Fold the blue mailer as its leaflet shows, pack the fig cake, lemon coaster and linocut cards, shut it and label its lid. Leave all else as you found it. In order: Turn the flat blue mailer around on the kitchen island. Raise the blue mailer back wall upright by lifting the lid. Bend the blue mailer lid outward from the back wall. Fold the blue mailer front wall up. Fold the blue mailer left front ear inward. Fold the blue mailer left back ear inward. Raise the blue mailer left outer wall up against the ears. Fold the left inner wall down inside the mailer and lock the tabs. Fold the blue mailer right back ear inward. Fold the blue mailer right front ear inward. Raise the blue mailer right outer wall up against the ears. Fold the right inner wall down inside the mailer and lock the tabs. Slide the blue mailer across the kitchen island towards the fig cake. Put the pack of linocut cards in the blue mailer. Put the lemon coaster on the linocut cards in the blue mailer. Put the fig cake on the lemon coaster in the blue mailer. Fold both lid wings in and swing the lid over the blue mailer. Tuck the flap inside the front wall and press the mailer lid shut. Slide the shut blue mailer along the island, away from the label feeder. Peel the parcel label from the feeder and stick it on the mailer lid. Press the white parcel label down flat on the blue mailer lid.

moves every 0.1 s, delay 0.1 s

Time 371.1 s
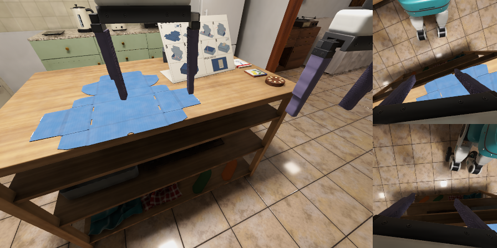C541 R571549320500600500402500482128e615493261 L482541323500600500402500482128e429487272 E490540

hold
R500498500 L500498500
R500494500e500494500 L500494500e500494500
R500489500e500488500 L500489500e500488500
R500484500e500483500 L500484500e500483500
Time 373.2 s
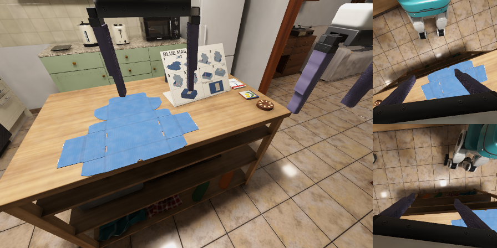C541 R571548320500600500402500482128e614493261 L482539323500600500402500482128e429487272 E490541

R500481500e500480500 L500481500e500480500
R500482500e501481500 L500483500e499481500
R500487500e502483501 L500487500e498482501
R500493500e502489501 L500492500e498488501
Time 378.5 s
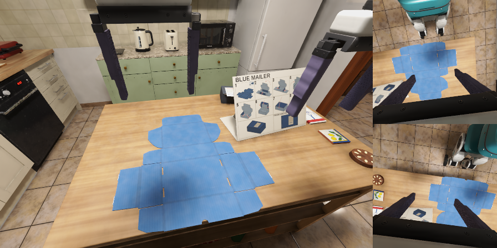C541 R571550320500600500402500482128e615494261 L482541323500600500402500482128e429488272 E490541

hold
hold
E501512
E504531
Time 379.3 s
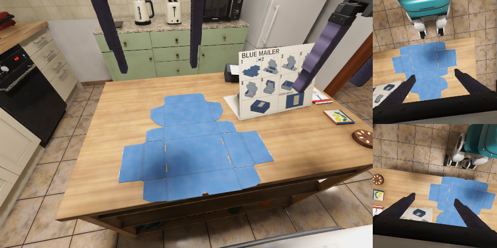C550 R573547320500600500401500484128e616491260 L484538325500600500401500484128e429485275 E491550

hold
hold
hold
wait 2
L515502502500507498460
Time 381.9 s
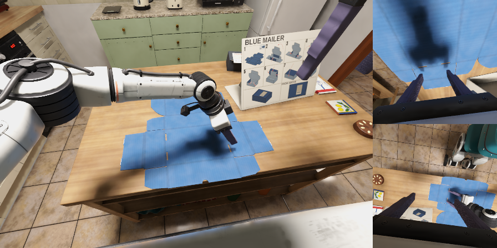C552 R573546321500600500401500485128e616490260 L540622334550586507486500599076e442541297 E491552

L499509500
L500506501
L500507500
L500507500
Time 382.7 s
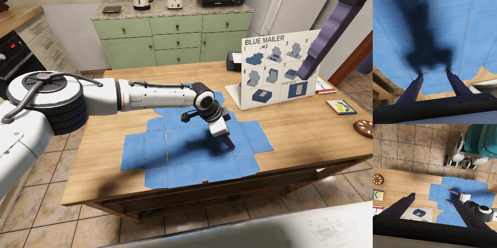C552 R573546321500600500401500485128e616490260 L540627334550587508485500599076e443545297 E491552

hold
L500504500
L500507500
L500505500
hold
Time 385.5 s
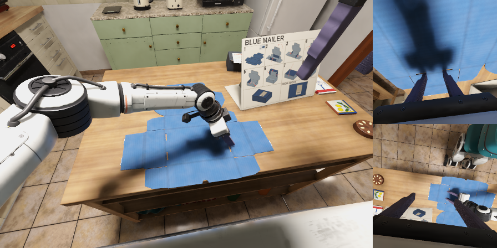C552 R573546321500600500401500485128e616490260 L541628334550586507486500599051e444547297 E491552

L486502498500499501500
L474502502500495501500e480491502
L467502508500491501500e476487501
L463502515500487501500e475486500
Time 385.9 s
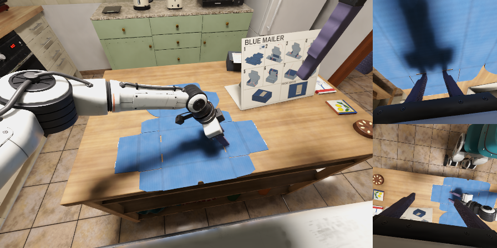C552 R573546321500600500401500485128e616490260 L532628335549586511479500598051e435543297 E491552

L461502520500483501500e476486499
L461502525500479501500e482484499
L462502529500476501500e487482498
L464502531500474501500e494484499
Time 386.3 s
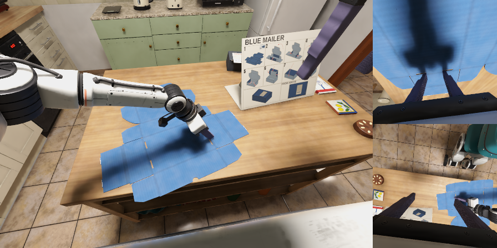C552 R573546321500600500401500485128e616490260 L515628345544586525450500587051e427536296 E491552

L467502530500474501500e498486499
L469502529500475501500e503488500
L470501527500474501500
L472501525500474501500
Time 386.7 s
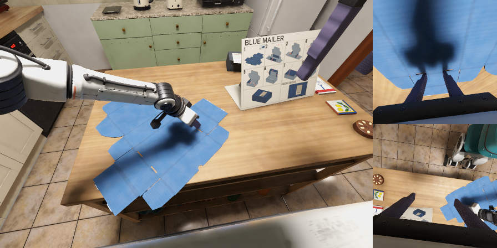C552 R573546321500600500401500485128e616490260 L501628357531586539421501561051e426531296 E491552

L473501523500474501500
L472501521500474501500e502507501
L471501518500474500500e499511501
L471501515500474500500e501505500
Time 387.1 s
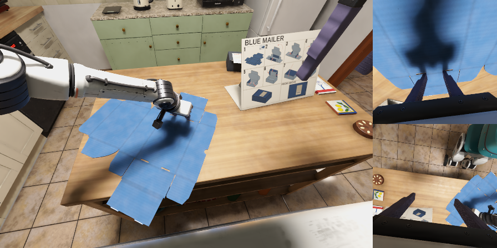C552 R573546321500600500401500485128e616490260 L489628366513587548403500526051e427533296 E491552

L470501512500474500500e505502501
L470501508500475500500e505500501
L469501506500475501500
L470501503500475501500
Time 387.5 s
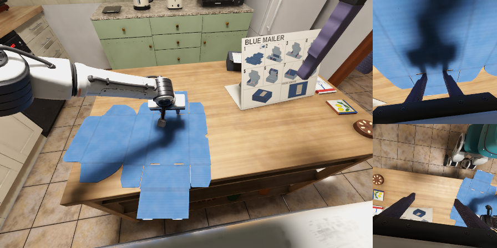C552 R573546321500600500401500485128e616490260 L476628370494586550401500487051e428533296 E491552

L471501500499474500500
L472501497499474500500
L473501495500475500500
L474501492500475500500e505502501
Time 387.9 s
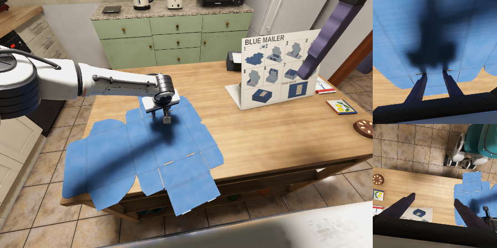C552 R573546321500600500401500485128e616490260 L463628369475586544414500450051e429535296 E491552

L475501490500474500500e507501501
L477501487500475500500e507503502
L480502485499475500500e505503500
L482501484499474500500e506507501
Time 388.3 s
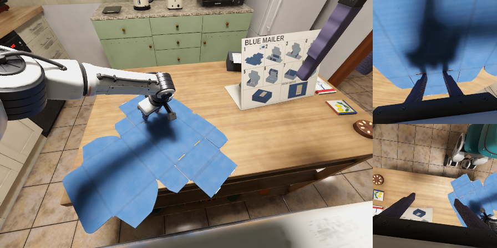C552 R573546321500600500401500485128e616490260 L453628364460586531440501420051e432535297 E491552

L483502482499475500500e504507501
L486502481499475500500e505504500
L489502479499474500500e506505500
L492502478499474500500e503508499
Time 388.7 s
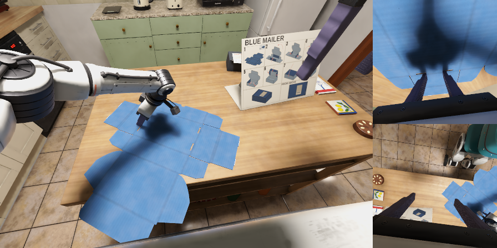C552 R573546321500600500401500485128e616490260 L447628356452587513475501403051e434537297 E491552

L494502478499475500500e504508500
L496502481499479500500
L499502484499482500500
L501502488500487500500
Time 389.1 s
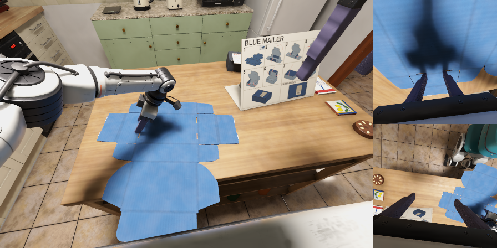C552 R573547321500600500401500485128e616490260 L445629348450586496508501400051e435541297 E491552

L501502492499491499521
hold
hold
hold
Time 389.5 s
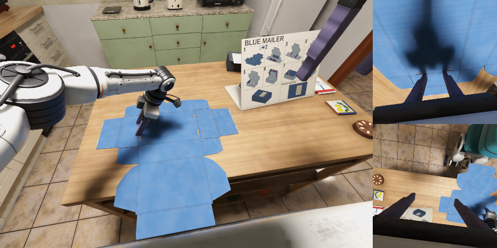C552 R573547321500600500401500485128e616490260 L445629346451587492516501401059e435541297 E491552

hold
L500502501500500500500
L500498500
L500481501
L500464501
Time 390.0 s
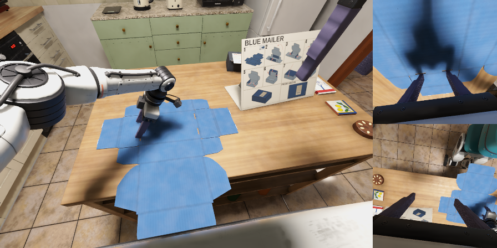C552 R573547321500600500401500485128e616490260 L446627345450586492517500401072e434539297 E491552

L500471501
L500490500
hold
hold
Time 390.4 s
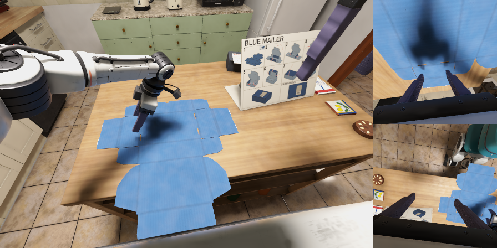C552 R573547321500600500401500485128e616490260 L446618345451587492517500401072e433535297 E491552

hold
Le497507500
Re500502500 Le494515500
Re500501500 Le492519499
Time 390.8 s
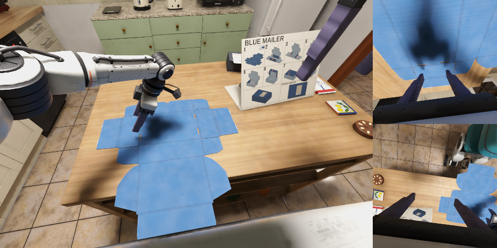C552 R573546321500600500401500485128e616490260 L446618345451587492516500401072e431538297 E491552

Le494522499
L500500500e494522497
Le496520497
Le499521497
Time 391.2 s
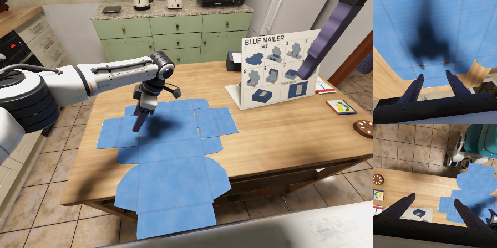C552 R573546321500600500401500485128e616490260 L445618345451587492517500401072e429547296 E491552

Le501522497
Le502522496
L497499500501503497488e491522494
L489495502504508490500
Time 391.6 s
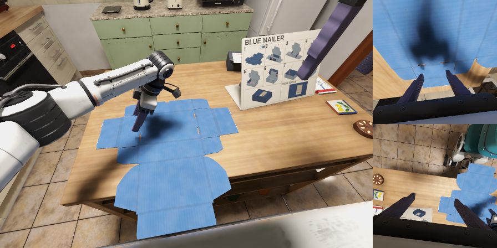C552 R573546321500600500401500485128e616490260 L445618345451587492516500401072e427557294 E491552

L480490502507512484500
L475487500510516479500
L473485497512519476500
L472484491515522475500
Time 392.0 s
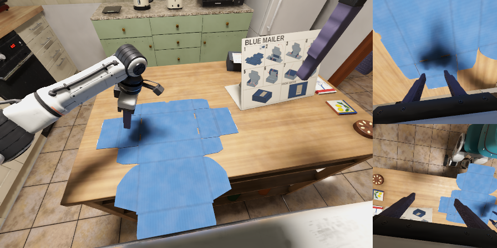C552 R573546321500600500401500485128e616490260 L436613346476596512497512401060e397559281 E491552

L472484486517523474500
L474485479519523475500
L478486475520522477500
L484489474520519480500
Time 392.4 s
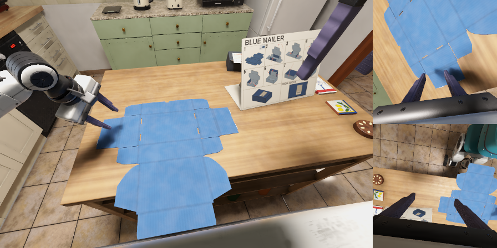C552 R573546321500600500401500485128e616490260 L425606338522589539473544414060e369559245 E491552

L489492475518516482500
L491493477517513484500
L493495481516510487500
L495497484514509489500
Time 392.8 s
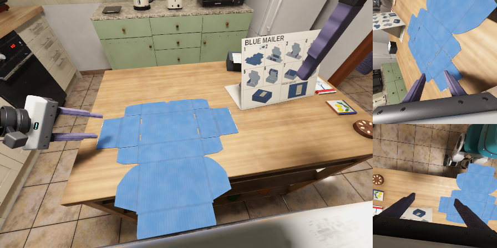C552 R573546321500600500401500485128e616490260 L420602327553567553471572437060e362548219 E491552

L497498484513508490500
L497498484513508491500
L498498488510506493500
L500499493507504495500
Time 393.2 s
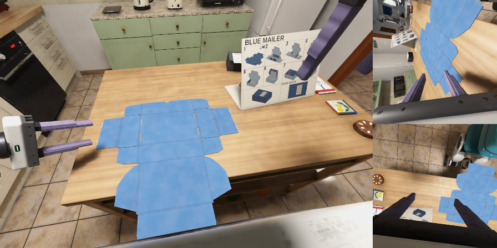C552 R573546321500600500401500485128e616490260 L418602320567548557476586456060e361542213 E491552

Re500500500 L501499495505503496500e500503497
L503500495505503497500e501509496
L501501494505502497500e502513493
L498500494504501497500e502511491
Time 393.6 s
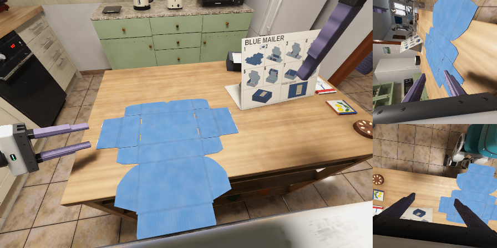C552 R573546321500600500401500485128e616490260 L419601318572539558479591464060e362545211 E491552

L499500493504502497500
L500500494505502496500
L500500494505502496500
L499500494504502497500
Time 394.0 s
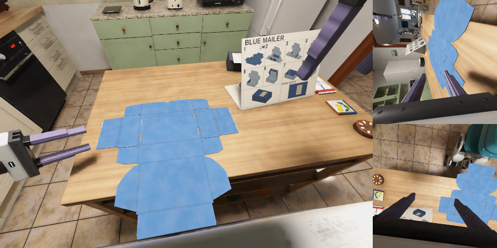C552 R573546321500600500401500485128e616490260 L418601315575531558483594471060e363550207 E491552

L500500494504502497500
L500500494505502497500
L500500494505502497500
L500500485511504493500e514537485
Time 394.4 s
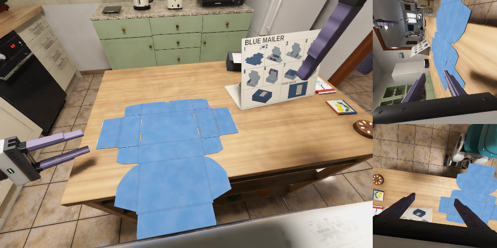C552 R573546321500600500401500485128e616490260 L418601313578523558487597479060e365556205 E491552

L501501472519506487500e530564476
L503505464516505489500e534556472
L505505463507503495500e528530470
L506506463e524515468
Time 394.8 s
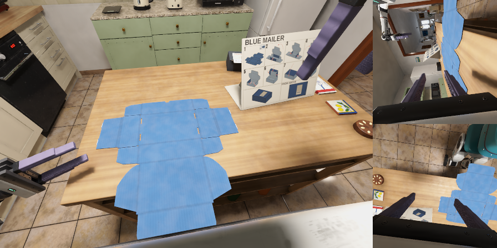C552 R573546321500600500401500485128e616490260 L419603301583500555500600500060e378576192 E491552

L507507463e525512468
L507509464e529514470
L508510465e531514473
L510512467e532512476
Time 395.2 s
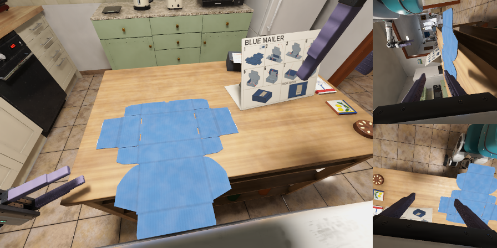C552 R573546321500600500401500485128e616490260 L421606284584500555500600500060e390582179 E491552

L511513467e526505478
L511515468
L512516469
L513518472e526505485
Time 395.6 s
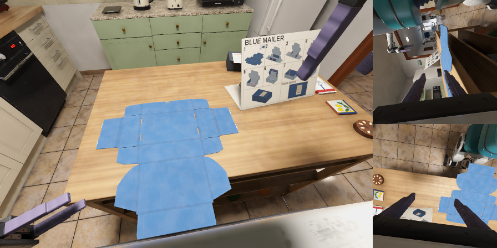C552 R573546321500600500401500485128e616490260 L426612270584500555500600500060e401583169 E491552

L515521474e527508488
L516522479
L516522485
L514519493
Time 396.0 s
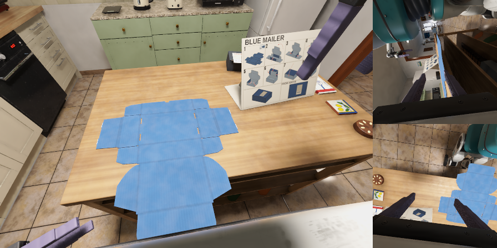C552 R573546321500600500401500485128e616490260 L433621259584500555500600500060e410585165 E491552

L512514499
L507508501
hold
hold
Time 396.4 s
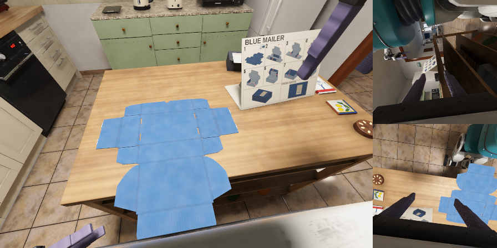C552 R573546321500600500401500485128e616490260 L437626258584500555500600500060e412587166 E491552

hold
hold
R501501501500502501500
R503503502500505502500
R505506502501507502500
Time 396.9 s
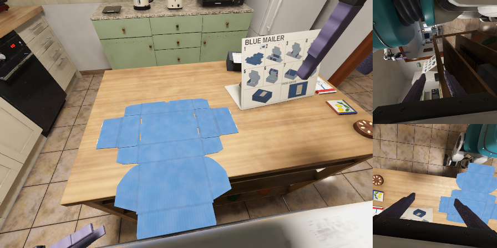C552 R573547321499600500401499488128e616491260 L437626258584500554500600500060e412587166 E491552

R506508503501510503500e506504495
R507510504500513504500e506505494
R508513505500515505500e508508494
R509515506500517506500e510512493
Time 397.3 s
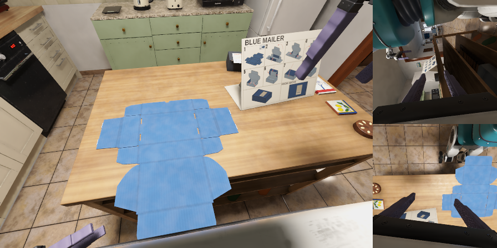C552 R576551323493600501401493507128e619494257 L437626258584500554500600500060e412587166 E491552

R510517507500520507500e511513493
R510520507500522508500e512516492
R509524507499523509500e512517492
R508527507497525510500e512519493
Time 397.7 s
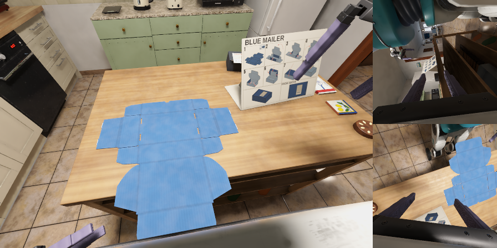C552 R581560326481598505410481539128e624501254 L437626258584500554500600500060e412587166 E491552

R506529507496527511500e513523494
R504532507495528511500e513525494
R501535506494529512500e511525494
R496538506493529513500e511529494
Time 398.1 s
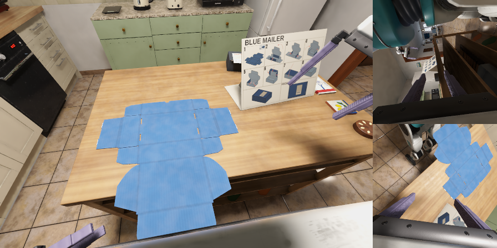C552 R582575329467594509439472574128e630512252 L437627258584500554500600500060e412587166 E491552

R491540505491529514500e510532497
R487542505489529515500e508532500
R481542505487528516500e506534503
R472539507487525517500e504542508
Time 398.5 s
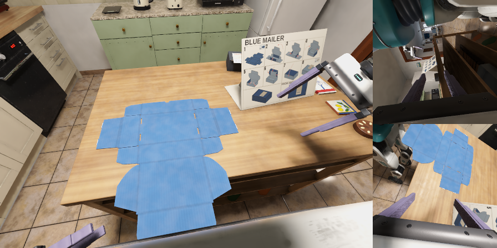C552 R576593331450586512484478596128e633527252 L437626258584500554500600500060e412587166 E491552

R464534510487521518500e501547513
R455530512486516518500e496548519
R449527513485512517500e490547525
R445520516486509515500e484544530
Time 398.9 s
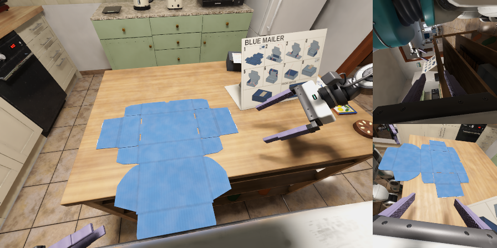C552 R557607336431572510513499599128e631548261 L437626258584500554500600500060e412587166 E491552

R445518516485508513500e479540533
R443514516484506511500e474535536
R439511514485503509500e469530538
R435508510485501506500e465523539
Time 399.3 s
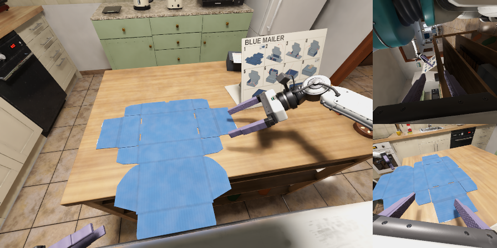C552 R531613343420560500519526595128e620564277 L437626258584500554500600500060e412587166 E491552

R432506506485500504500e461517539
R432503503486499501500e458511539
R435503498483500496500e456502539
R446504492480502490500e458493536
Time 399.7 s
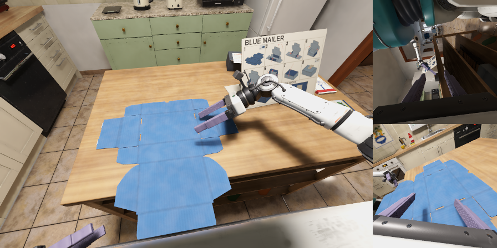C552 R501615344420557484518550585128e600569295 L437626258584500554500600500060e412587166 E491552

R460505490480504484500e462485531 L500500500
R470505491482506480500e464480528
R477505495485507479500e465477525
R482507496487508478500e466476520
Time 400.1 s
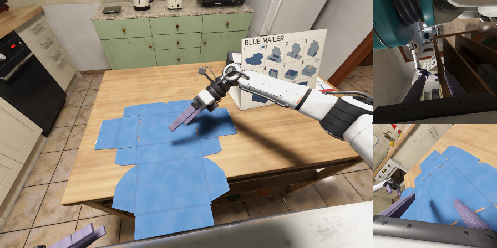C552 R486617341436572472540562567128e584561308 L437627258584500554500600500060e412587166 E491552

R487506498490510477500e466476517
R492504501493512478500e469475514
R497501506496513479500e471474511
R500496510499513480500e471473509
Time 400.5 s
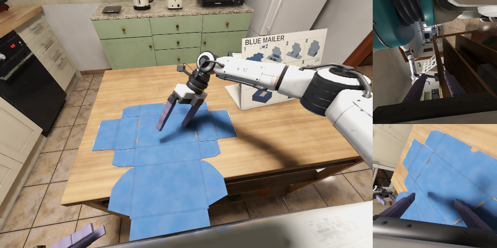C552 R483618341459587473570549551128e569549314 L437626258584500554500600500060e412587166 E491552

R502495513502513481500e474472506
R503493515504514482500
R505491515505514484500
R506490515505513486500
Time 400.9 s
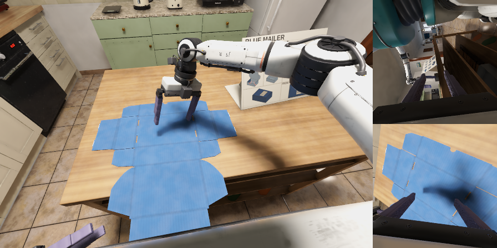C552 R484615348480597484590525536128e558538316 L437626258584500554500600500060e412587166 E491552

R506490515506512488500e481480500
R505489514506511490500e483479499
R505489512506509491500
R504491511505507493500
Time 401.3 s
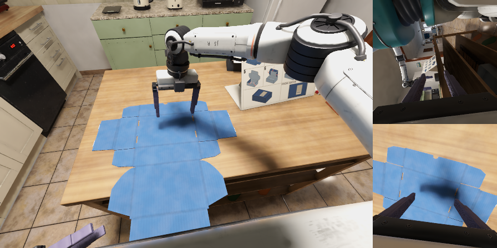C552 R487611354494600495598507521128e551530315 L437626258584500554500600500060e412587166 E491552

R503492509504506495500
R503494506503505496500
R502497503502503498500
R500499501
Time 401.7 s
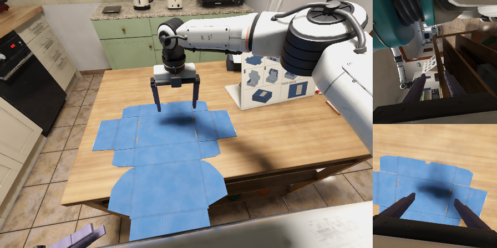C552 R488608357500600500599500514128e549528315 L437626258584500554500600500060e412587166 E491552

R500499501
hold
hold
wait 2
R498519496500500499482 L509500506
